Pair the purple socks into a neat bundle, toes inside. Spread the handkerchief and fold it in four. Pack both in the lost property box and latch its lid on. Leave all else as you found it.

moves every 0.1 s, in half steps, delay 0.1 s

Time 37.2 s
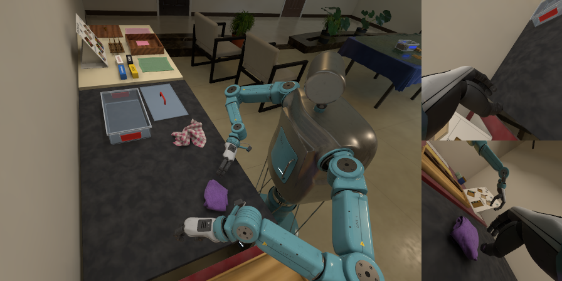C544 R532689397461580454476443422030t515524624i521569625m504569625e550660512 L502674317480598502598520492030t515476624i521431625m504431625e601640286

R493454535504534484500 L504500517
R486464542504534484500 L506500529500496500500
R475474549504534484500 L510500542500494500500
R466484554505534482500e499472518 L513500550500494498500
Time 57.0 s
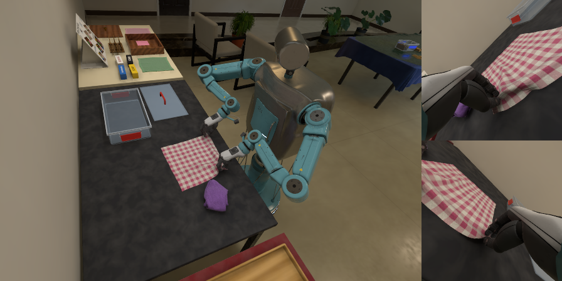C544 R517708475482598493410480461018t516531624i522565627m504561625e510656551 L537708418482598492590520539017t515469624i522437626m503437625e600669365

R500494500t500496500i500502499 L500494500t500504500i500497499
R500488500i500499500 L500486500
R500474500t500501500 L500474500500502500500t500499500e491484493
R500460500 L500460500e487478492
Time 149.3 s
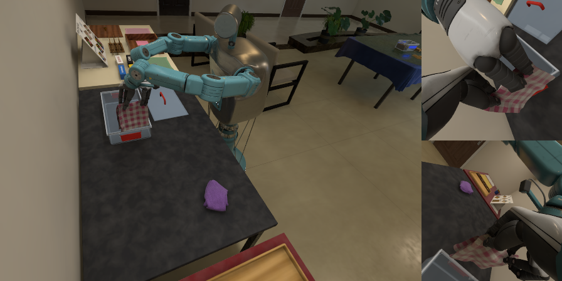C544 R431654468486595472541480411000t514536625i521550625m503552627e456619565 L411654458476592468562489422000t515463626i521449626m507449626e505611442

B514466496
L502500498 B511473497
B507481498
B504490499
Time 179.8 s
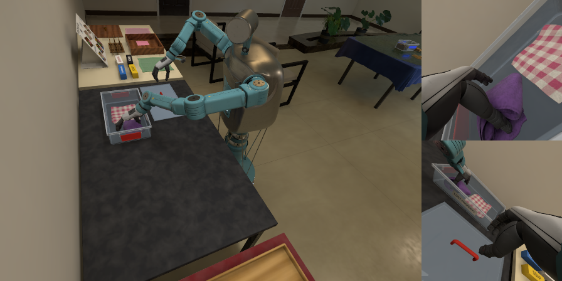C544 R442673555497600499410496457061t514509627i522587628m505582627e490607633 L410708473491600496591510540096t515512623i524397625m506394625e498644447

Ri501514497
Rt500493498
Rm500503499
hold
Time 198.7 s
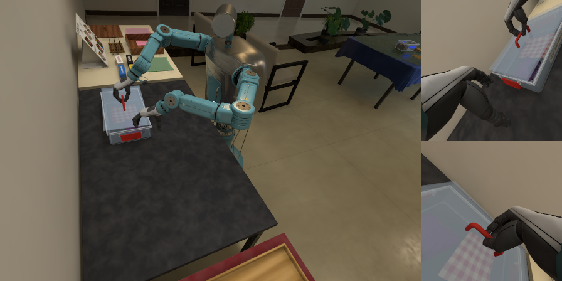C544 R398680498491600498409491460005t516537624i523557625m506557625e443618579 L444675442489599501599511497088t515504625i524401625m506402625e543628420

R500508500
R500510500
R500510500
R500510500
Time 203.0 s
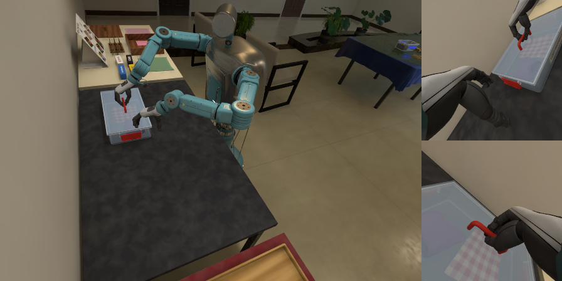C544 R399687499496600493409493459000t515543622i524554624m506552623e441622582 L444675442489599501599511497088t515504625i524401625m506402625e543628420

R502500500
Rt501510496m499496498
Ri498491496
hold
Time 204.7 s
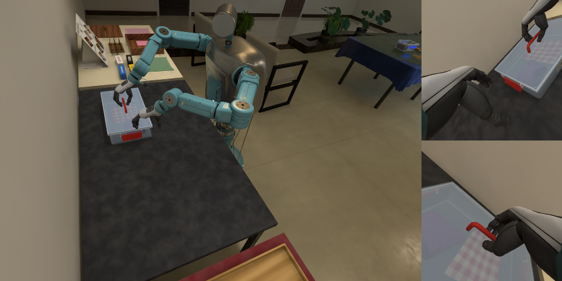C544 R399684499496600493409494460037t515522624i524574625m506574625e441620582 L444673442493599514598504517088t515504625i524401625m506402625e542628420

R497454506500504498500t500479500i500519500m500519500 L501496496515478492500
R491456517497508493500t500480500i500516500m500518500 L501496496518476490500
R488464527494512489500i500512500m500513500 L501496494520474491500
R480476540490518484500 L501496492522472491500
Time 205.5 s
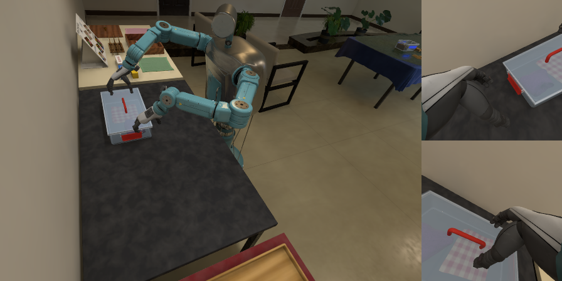C544 R393673511512598482402508480089t515495624i524599626m506599625e439616594 L445672440495592539585483549088t515504625i524401625m506402625e541628421

R473494557487528478500 L503498490522472491500
R471494556487528476500 L501498490522472491500e502494500
R473494559487526476500 L503498490522472491500
R473496557487526478500 L505498491522472491500
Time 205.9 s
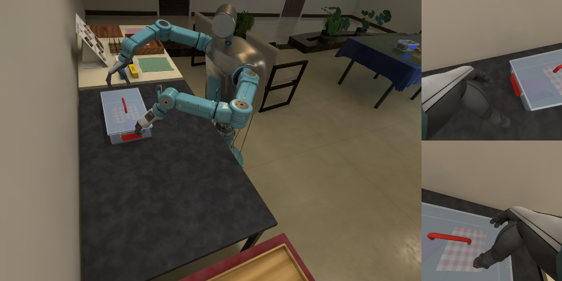C544 R388671522523592469403524498089t515495624i524599626m506599625e438618603 L446671439491585552572469562088t515504625i524401625m506402625e541627421

R473498557487528478500 L503500490522472491500
R476498553487528478500 L499502494522472491500
R481502550487526478500 L494504499522472491500
R485508544485526478500 L488508502522474491500
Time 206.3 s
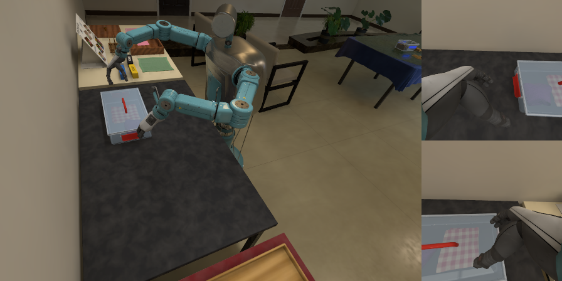C544 R383671534530584455409540514089t515495624i524599626m506599625e438621610 L446670438485576563556454569088t515504625i524401625m506402625e540628421

R490514539487526478500 L483514506522474489500
R492518537487528478500 L478518509522472489500
R493518533487528478500 L476518511522472491500
R495518534487526476500e503510521 L476518511522472491500
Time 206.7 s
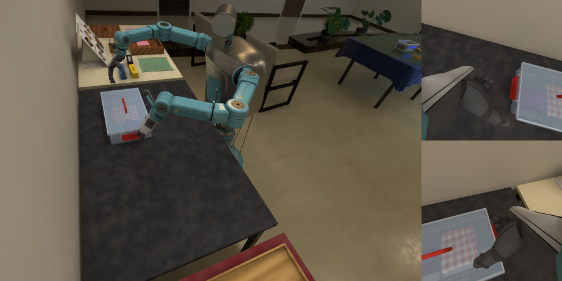C544 R381673541533574441421556526089t515495624i524599626m506599625e438625615 L442673440476567571538439570088t515504625i524401625m506402625e536629422

R495518534487526476500 L476518511522472491500
R495518534485526478500 L476520511520472491500e478502509
R495520534487528478500 L476518513520472491500
R495518534487528478500 L476516513522472491500
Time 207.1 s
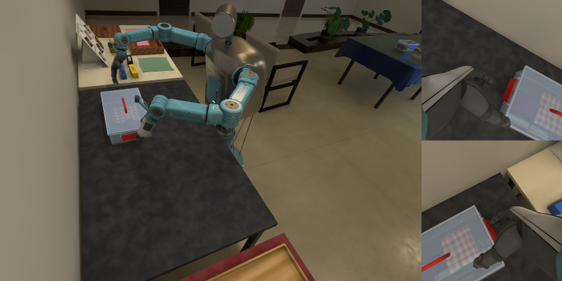C544 R380677548532561428438571533089t515495624i524599626m506599625e439627620 L436677442465557574519427566088t515504625i524401625m506402625e531630424

R497518532487526478500 L476520511522472491500
R498524528487524480500 L476524513519474493500
R499530522488522482500 L478528515517476492500
R502540510492516487500 L481538517513482494500
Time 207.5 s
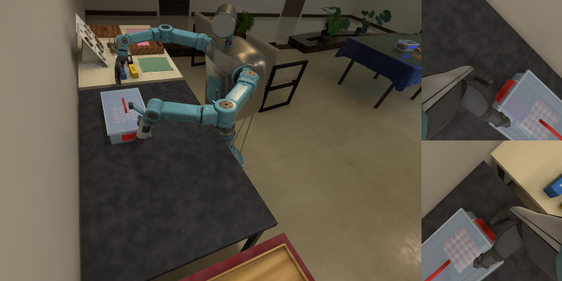C544 R379681554526549417457583536089t515495624i524599626m506599625e440632624 L430681445454549574502417556088t515504625i524401625m506402625e526633426

R504548499495510491500 L485548518508490497500
R508556489 L489558521504496499500
R509560481 L489560521
R512554475500500500500 L489554523
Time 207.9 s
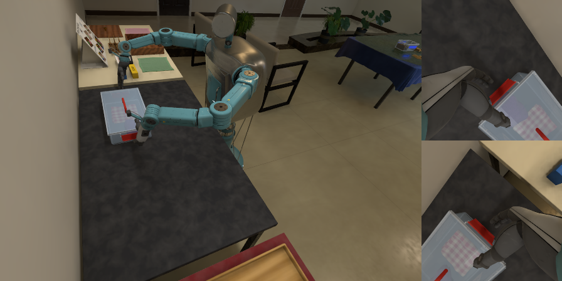C544 R380691553523545414464586536089t515495624i524599626m506599625e440638624 L427691449450545574497414551088t515504625i524401625m506402625e523639429

R512544475 L488544525
R512530473 L490528527e484506510
R510518475e498500488 L490516525
R510508475 L488506525
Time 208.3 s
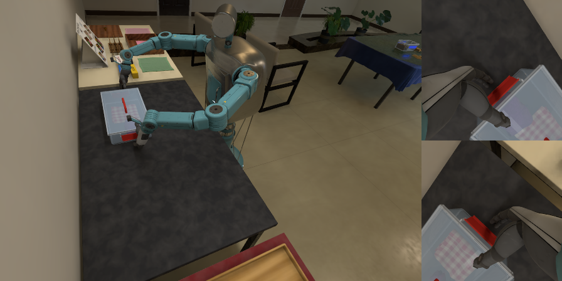C544 R382700547523545414464586536089t515495624i524599626m506599625e439641621 L424700455450545574497414551088t515504625i524401625m506402625e520641431

R512502475 L491504523
R509502481 L491502519
R506500487 L494500515
R503500492 L497500508
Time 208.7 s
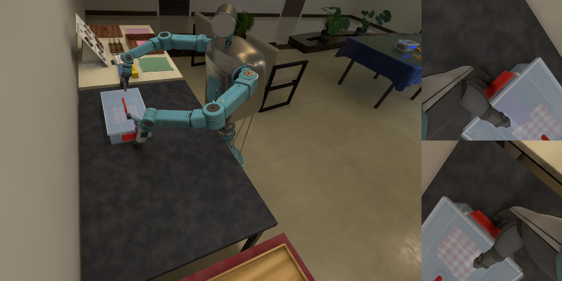C544 R384700543523545414464586536089t515495624i524599626m506599625e439640619 L423700459450546574497414551088t515504625i524401625m506402625e517642432

hold
hold
hold
Rt500507500i500495500m500495500 Lt500495500i500506500m500505500
Rt500512500i500489500m500489500 Lt500489500i500512500m500511500
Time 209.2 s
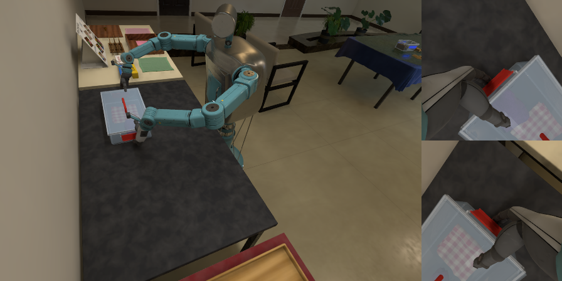C544 R384700543523545414464586536086t515497624i524597626m506598625e439640619 L422700459450546574497414551086t515503625i523403625m506403625e517642432

Rt500512500i500489500m500488500 Lt500489500i500512500m500512500
Rt500501500i500495500m500499500 Lt500499500i500501500m501500500
Rt500504501i499503500m500501500 Lt500499501i500500501m500498500
Rt500509501i499502501m500499500 Lt500495501i500503501m500499500
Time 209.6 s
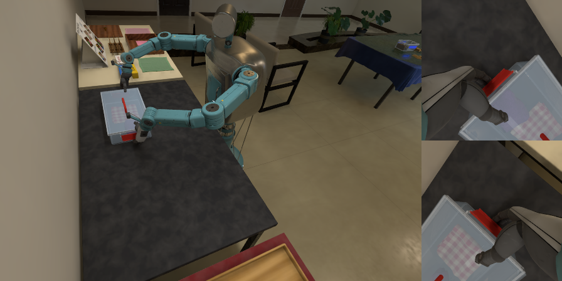C544 R384700543523545414464586536074t515502624i524590626m506591625e439640619 L423700459450545574497414551073t515497625i524409625m506409626e517642432

Rt500510501i500500501 Lt500492500m500503499
Rt500510500i500496500m500496500 Li500505500m500503500
R500502500t500508500i500495500m500497500 Lt500493500i500506500m500503500
Rt500508500 Lt500492500i500507500m500503500
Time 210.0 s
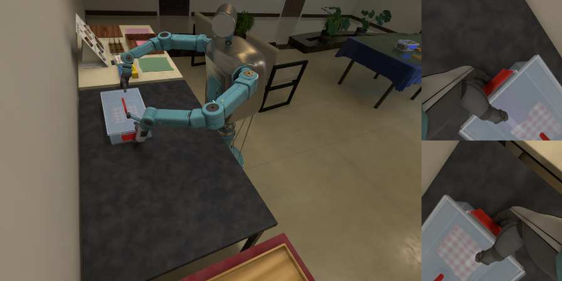C544 R384700542523545414464586536072t515504625i524591626m507590625e439640619 L423700459450545574497414551069t516495625i524410626m506412625e517642432

Rt500510500m500497500 Lt500491500i500507500m500504500
Rt500511500i500497500m500496500
Rt500512500 Lt499490500i500507500
hold
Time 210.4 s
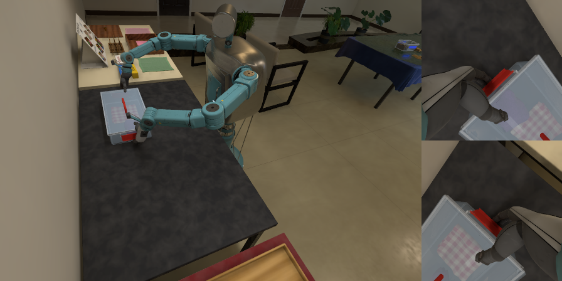C544 R384700542523545414464586536071t516504625i524590626m507590625e439640619 L423700459450545574497414551068t516495625i524411625m506413625e517642432

hold
hold
hold
hold
hold
hold
hold
hold
hold
Rt499511500
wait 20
Ri500496501
hold
hold
Lm500503499
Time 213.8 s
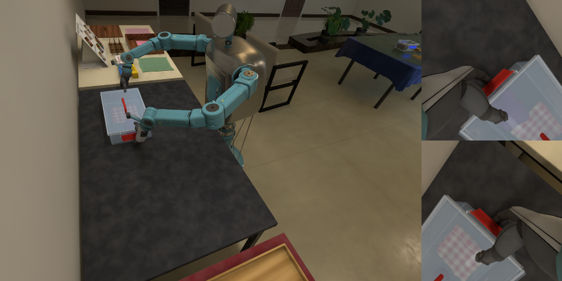C544 R384700542523545414464586536071t515504625i524590626m507590625e439640619 L423700459450545574497414551067t516495625i524411625m506413625e517642432

Ri499496500
hold
R500500500502500500500 L500498502498500500500
R500498502508500501500i500497500 L500496500492498497500
R500496502514500504500 L500494498487500492500
R500494502518500505500 L500492498485500490500m500502500
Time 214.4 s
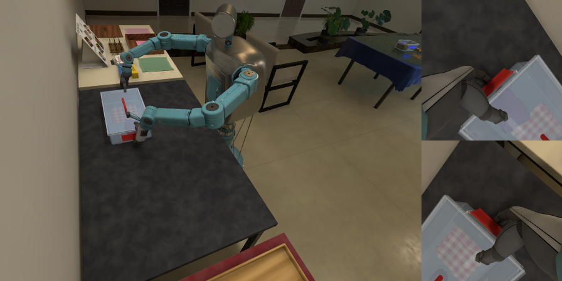C544 R384700543522550416463584540070t515505625i524591625m507587625e439638618 L423700459451550572494416554068t515495625i524410625m506413625e516640433

R500494502519500505500i500495501 L500492498481500489500
R499492504521500507500 L500492498479500489500
R499490504523500507500i500493501 L500490498480500487500
R500490502523500507500t500511500m500496499 L502490498480500487500t500489500m500505500
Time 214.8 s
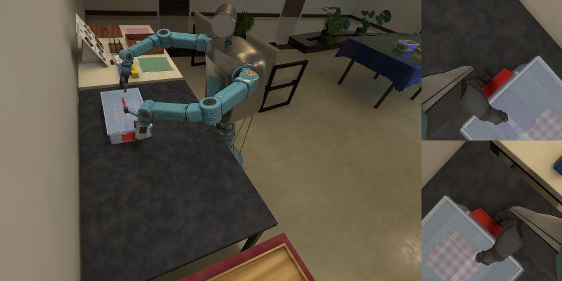C544 R384699544520562424460576552073t515504625i524594625m507590626e438634616 L423699458456562565487424564072t515497625i524409625m506411625e513636435

R500490500523500507500 L502490498480500487500
R500490500521500505500t500511500 L500492500479500489500t501488500
R500492498519500505500 L500492500481500489500
R500494498516500504500t501511500 L500494500485500492500
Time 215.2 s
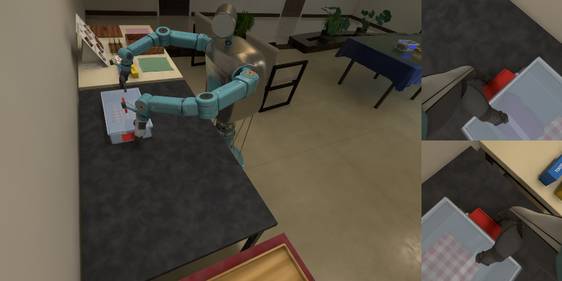C544 R384697545517575436457564564073t514504624i524594625m507589625e437630612 L424697456462575555480436574072t515495625i524408625m506410625e509633438

R501496496510500503500i499491501 L500494502491500495500m500507499
R501498496 Lt501491500i499510501
R503500496502500500500 Lm500507499
hold
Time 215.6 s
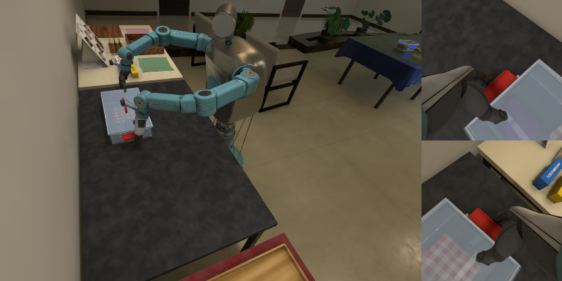C544 R384697545516577438457562566068t515506624i524593626m507586625e437629610 L424697456463577552479438576068t515494625i524409625m506411625e508631440

Rt501510500i499491500m500498500 L497500506500500500500i499509500
Rt501505500i500494500m500500501
Rm500501500
R501502496496500499500t501506500 L497498504502502502500t501483499i499513500m500511499
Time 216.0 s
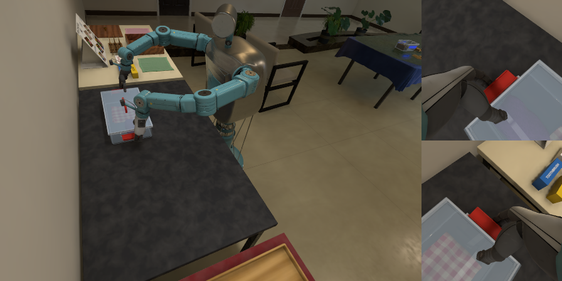C544 R384696545515577438457561566066t515507624i524590625m507585625e437629610 L424697456463577552479439576067t516493625i524410625m506411625e507631440

R496496497492498499500t501506500 L496492501507502505500t502470496i499519499m500516497
R494490499486498496500t501506500m500499500e501496508 L494486501511502506500t502469495i499521499m500517497
R492484501482498495500t501507500i499492500m500497500e502498514 L495484495513500508500t499507500i501499500m500497501
R492480503481500495500t500497500i500497500m500499501 L499484490517500511500t498519501i501489501
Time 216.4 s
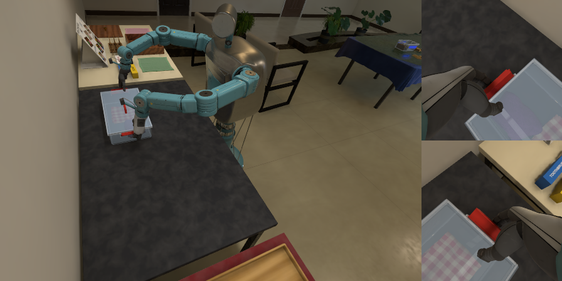C544 R382694545518571432458568560057t516513624i523586626m507585625e438629612 L423694456461572557482433572031t517472623i523426625m506425623e509631438

R495480505481500495500t499496500 L501480490519500511500
R495478507481500495500 L503478492517500511500t499508500i500496500
R497476508479500495500 L503478492516500513500t500501500e525500479
R499480504481500495500 L503482496516500513500e523500481
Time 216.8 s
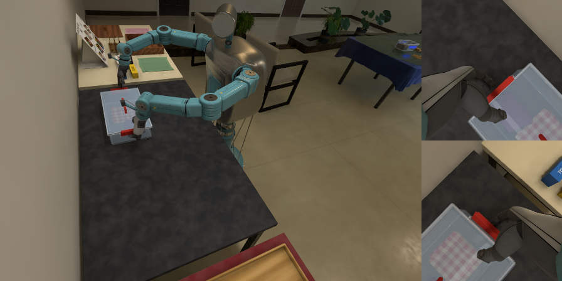C544 R382689546520560423460577550060t515510624i524584626m507585626e438630617 L423689455455561566488423563061t515492624i524415626m506416625e515632434

R502484498484500496500 L499484504515500510500
R505490491490500497500 L497488510509500505500
R506494489494500499500 L494492511
R506496487 L494496513
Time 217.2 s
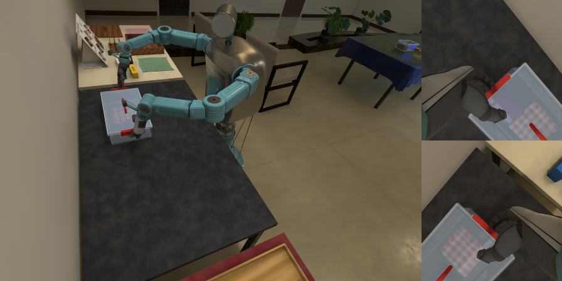C544 R383686545521553418462582543061t515509624i524585626m507585626e439631620 L423686456452554570492418557061t515491624i524414625m506416625e516632432

R506498487 L494498515i500502500
R507498483 L493498517502502500500
R509500479m500497500 L491500521i500505500
R510500475m499495500 L489500523i500506500
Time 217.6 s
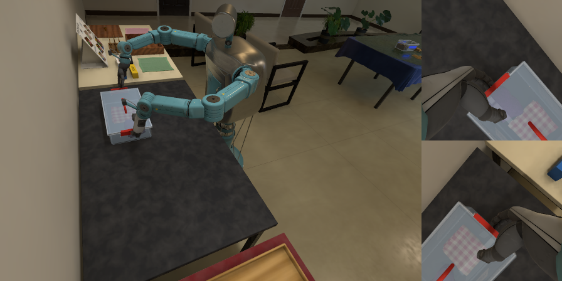C544 R383686544520554418462581544064t515509624i524587625m507589625e439631619 L422686457453554569491419558064t515491624i524412625m507412625e515632433

R512502473i500497500m499494500 L488500527i500507500m500505501
R513502470i500495500m499492500 L488500529m500507501
R515502468m499491500 L488500529i500508500m499509501
Ri500494500m499489500 L488500529i500509500m499510501
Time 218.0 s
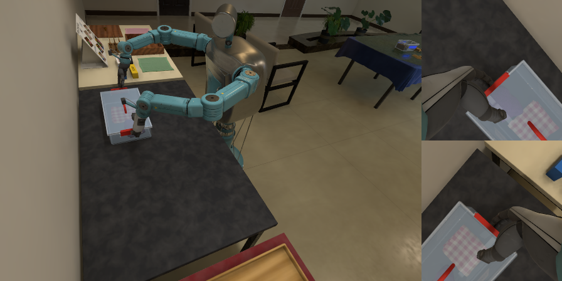C544 R383686543519556419462580546065t515509624i524588625m507591624e438630619 L422686458453556568490420559065t515491624i524412625m507409624e514632434

Ri500493500m499487500 Li500510500m499512502
Ri500492500m499486501 Lm499513502
Rm499485501 Li500511500m499514502
Ri500492500m499484501 Li500511500m499515501
Rt500495500i500497500m499488501 L490500529t500505500i500506500m499510501
R509502479t500490500i500504501m499495502 L493498521t500510500i500499501m499503502
